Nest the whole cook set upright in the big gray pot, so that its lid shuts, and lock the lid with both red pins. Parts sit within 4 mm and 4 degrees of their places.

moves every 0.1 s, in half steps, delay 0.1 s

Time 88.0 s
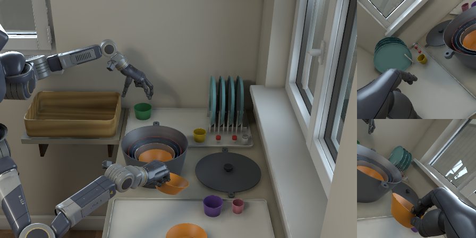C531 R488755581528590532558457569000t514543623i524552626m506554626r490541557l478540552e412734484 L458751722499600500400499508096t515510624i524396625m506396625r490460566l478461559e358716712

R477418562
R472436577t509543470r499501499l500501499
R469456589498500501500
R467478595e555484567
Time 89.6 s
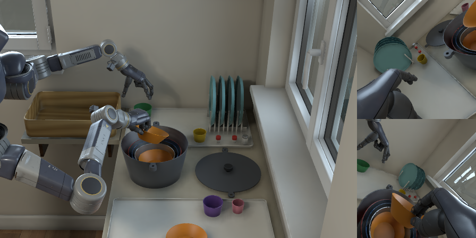C531 R470743637525592530559461571000t515543623i524552626m507554626r490543556l478542551e439726526 L458751722499600500400499508096t515510624i524396625m506396625r490460566l478461559e358716712

R501524494499500498500
R504552492497500499500e490520492
R503576493497500499500e484532494
R499588496498500501500e479540497
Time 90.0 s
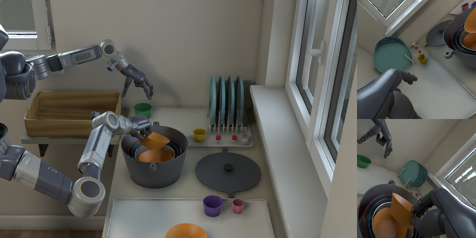C531 R471750636525592528559462571000t515542623i524552626m506554625r490543556l478542551e438729525 L458751722499600500400499508096t515510624i524396625m506396625r490460566l478461559e358716712

R499582498497500502500
R499564498
R497548499
R499534498
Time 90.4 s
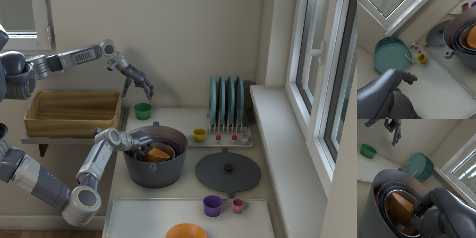C531 R471768636524593526559464572000t515542623i524552626m506554625r490543556l478542551e433738525 L458752722499600500400499508096t515510624i524396625m506396625r490460566l478461559e358716712

R499518498
Rt509542471m497472479
hold
hold
R498498497500500500500t504524489i496486494m498484491
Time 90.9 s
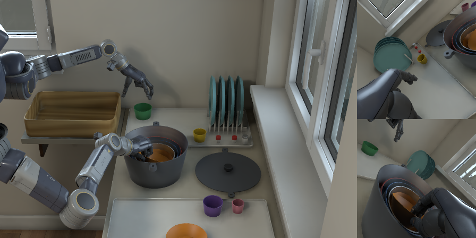C531 R471771636524593526559464572000t515542623i524552626m506553625r490543556l478542551e432739525 L458752722499600500400499508096t515510624i524396625m506396625r490460566l478461559e358716712

Rt500501500i500500501m500500501
Rt500499500i500502500m499501500
Rt500498499i500502499m499503499
Rt500498499i500503499m500503499
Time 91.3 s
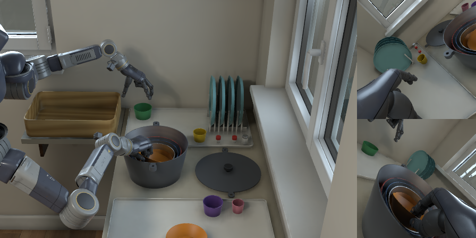C531 R471771636524593526559464572000t514539624i524553627m507555626r490543556l478542551e432739525 L458752722499600500400499508096t515510624i524396625m506396625r490460566l478461559e358716712

Rt500495499i501510500m500506499r500499502l500499501
Rt500494500i500507499m500504500r501497503l501497503
Rt500497501i499503499m500501500r500498506l500499504
Ri499499499r500499504l501499503
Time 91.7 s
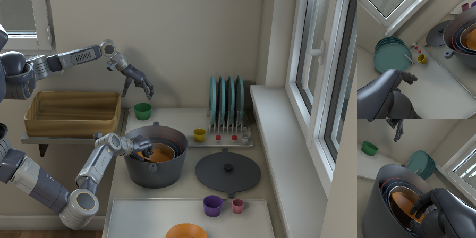C531 R471771636524593526559464572011t515535623i524561625m507561625r490541558l478540553e432739525 L458752722499600500400499508096t515510624i524396625m506396625r490460566l478461559e358716712

Rl501499505
Rr500500502
Rr500500502l500500504
R497490499r500500502l500500502
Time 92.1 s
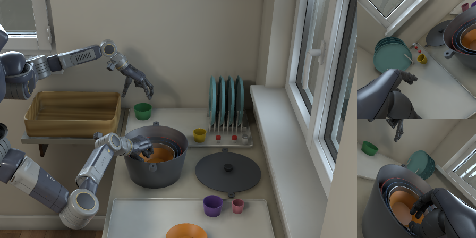C531 R471771636524593526559464572010t515534624i524560625m507560625r490540563l479539558e432739525 L458751722499600500400499508096t515510624i524396625m506396625r490460566l478461559e358716712

R496474498r500500502
R497460499r500500502
R501452502r500500502e521470505
R503446508e524464510
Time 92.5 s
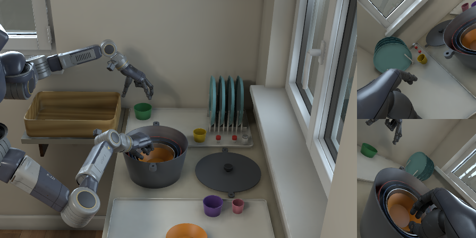C531 R471765636524593526559464572010t515534624i524560625m507560625r490540565l479539560e434736526 L458752722499600500400499508096t515510624i524396625m506396625r490460566l478461559e358716712

R503438512e523462516
R503440512t500496500i500503500m500504500e520464518
R504450509e516470516
R502468506
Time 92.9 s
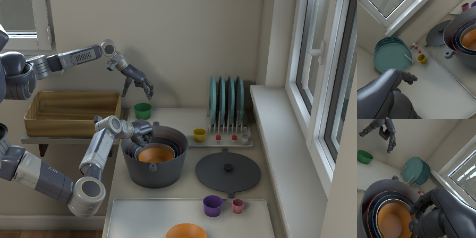C531 R472754639524593526559464572012t515533624i524561625m507560625r490540566l479539560e438730528 L458751722499600500400499508096t515510624i524396625m506396625r490460566l478461559e358716712

R498486501
hold
hold
hold
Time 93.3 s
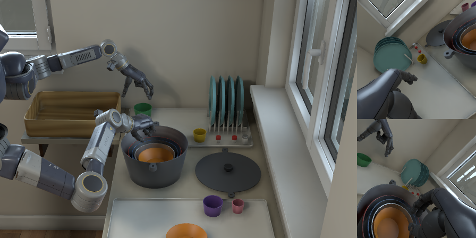C531 R472750640524593526559464572018t514530624i524563625m507563625r490540566l479539560e439727529 L458751722499600500400499508096t515510624i524396625m506396625r490460566l478461559e358716712

hold
R504502471500504500500
R510506440502508499500
R515508415502512499500e478520432
R516512399502514499500e472520423
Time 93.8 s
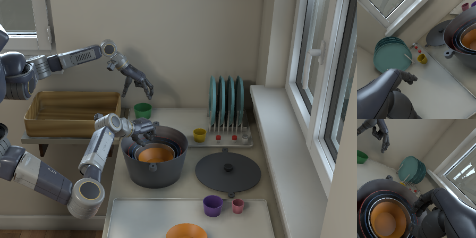C531 R474751632526593526562463569018t514530624i524563625m507563625r490540566l479539560e437729524 L458752722499600500400499508096t515510624i524396625m506396625r490460566l478461559e358716713

R517514394502516499500e462524419
R517516394502516499500e454526422
R519518396501514497500e448524424
R519524396501514497500e442524428
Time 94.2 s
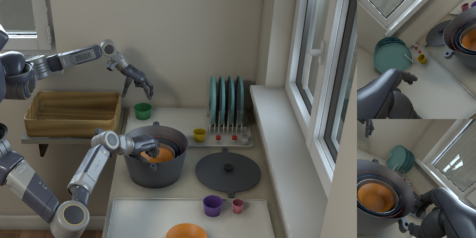C531 R478754609530592524569462561018t514530624i524563625m507563625r490540566l479539560e429735507 L458751722499600500400499508096t515510624i524396625m506396625r490460566l478461559e358716712

R519526396502516499500e438522433
R517530397502516499500e435522440
R517536397502516499500e431520448
R518538398502516499500e430516453
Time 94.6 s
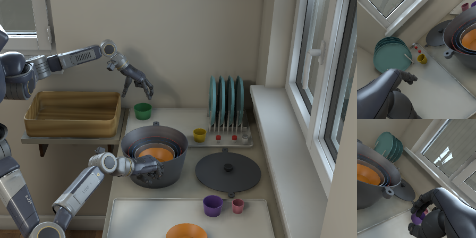C531 R483762583534591521576459551018t514530624i524563625m507563625r490540566l479539560e411741489 L458751722499600500400499508096t515510624i524396625m506396625r490460566l478461559e358716712

R516538399501516497500e431512460
R516540399502516499500
R519540400502514499500
R518540401502514499500
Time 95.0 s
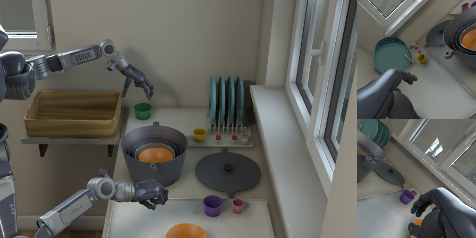C531 R487769564538591519580458542018t514530624i524563625m507563625r490540566l479539560e399743483 L458752722499600500400499508096t515510624i524396625m506396625r490460566l478461559e358716712

R516538407502514499500
R513532416502514499500
R510526433501512497500
R508518451501508497500
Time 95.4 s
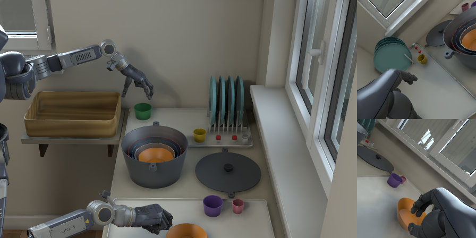C531 R491777545540590516584457533018t514530624i524563625m507563625r490540566l479539560e388744478 L458751722499600500400499508096t515510624i524396625m506396625r490460566l478461559e358716712

R504510473500504500500
hold
hold
hold
hold
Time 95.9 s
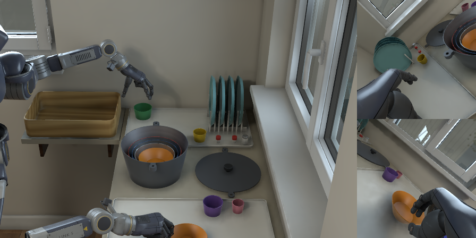C531 R492779540541590515585456531018t514530624i524563625m507563625r490540566l479539560e385743477 L458751722499600500400499508096t515510624i524396625m506396625r490460566l478461559e358716712

hold
hold
R498500501
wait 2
R499498498
hold
R502506499
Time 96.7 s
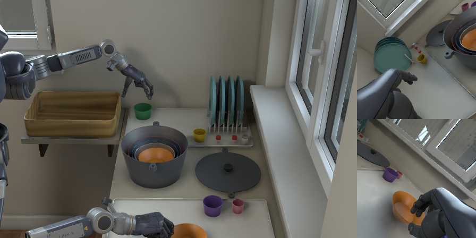C531 R492779540541590515585456531018t514530624i524563625m507563625r490540566l479539560e385744477 L458751722499600500400499508096t515510624i524396625m506396625r490460566l478461559e358716712

R509520499
R514528500
R514526503
R509524503t501504500i500496500m500495500
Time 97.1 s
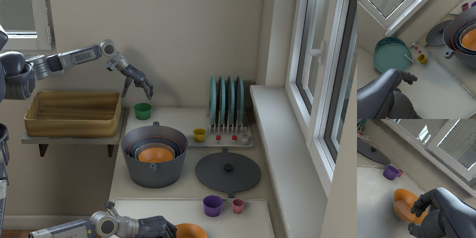C531 R495785541541590515585456531018t514530624i524563625m507563625r490540566l479539560e387746479 L458751722499600500400499508096t515510624i524396625m506396625r490460566l478461559e358716712

R509524503
R506518501t500504500i500496500m500495500
R501508502t500503500i500496500m500495500
Rt500503500i500496500m500495500
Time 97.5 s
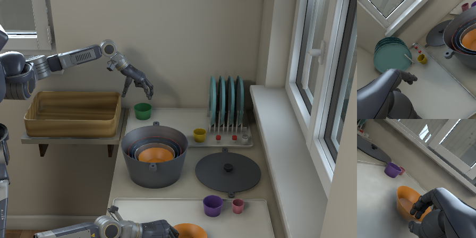C531 R496788541541590515585456531008t515535624i524558625m507557625r490540566l479539560e388747481 L458751722499600500400499508096t515510624i524396625m506396625r490460566l478461559e358716712

Rt500503500i500496500m500495500
Rt500504500i500496500m499500499
Rt500504500i500496500
Rt500501500m500499500
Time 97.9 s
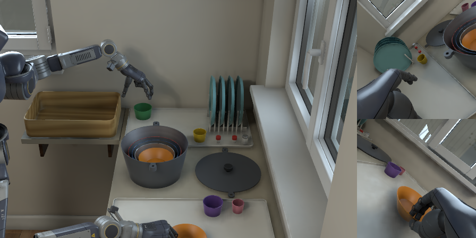C531 R496788541541590515584456531001t515538624i524554626m506555625r490540566l479539560e388747481 L458751722499600500400499508096t515510624i524396625m506396625r490460566l478461559e358716712

Rt502517493i498492496m499489496r500500499l500500499
Rt505535481i495483491m499481490r500500497l501500497
R499486498t508546468i494477486m498476484e508486490
R499464498i493479488r500500497l501501497
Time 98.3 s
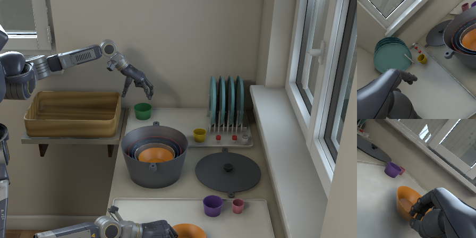C531 R496788541541590515585456531000t515540624i527551624m505552625r490540564l479539558e388747481 L458751722499600500400499508096t515510624i524396625m506396625r490460566l478461559e358716712

R496444505r500500497l501501497
R493428519i494478488r500500497
R486426541t507542471i495476486r500500497l500500498
R477436566
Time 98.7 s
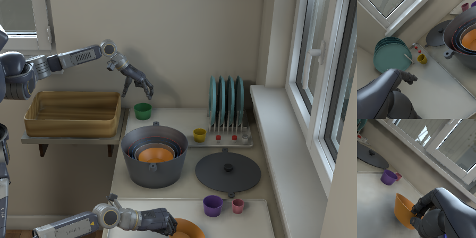C531 R495774546541590515585456531000t516543622i523554625m506552625r490540560l479540554e392743479 L458751722499600500400499508096t515510624i524396625m506396625r490460566l478461559e358716712

R473444581t507541472i494474485r500501497l500500498e534520532
R474446586e545514535
R472446584
R472446584r499501499l500501499
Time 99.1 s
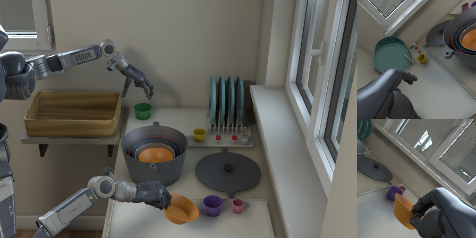C531 R489762564541590515585456531000t516543623i524553625m506552625r490541557l479540552e400747487 L458752722499600500400499508096t515510624i524396625m506396625r490460566l478461559e358716712

R472446584
R472446584e573486550
R472446584500500500500t506541472r500501499l500501499e576476552
R472448584e576474562
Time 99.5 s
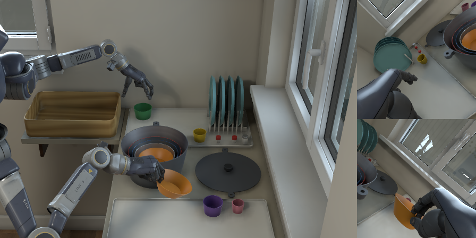C531 R484752581541590515585457531000t516543623i524553625m506552625r490542557l478541552e411746495 L458752722499600500400499508096t515510624i524396625m506396625r490460566l478461559e358716712

R472452587e572472570
R470458588e566470579
R470464591e557470587
R469472593500498500500e547472591
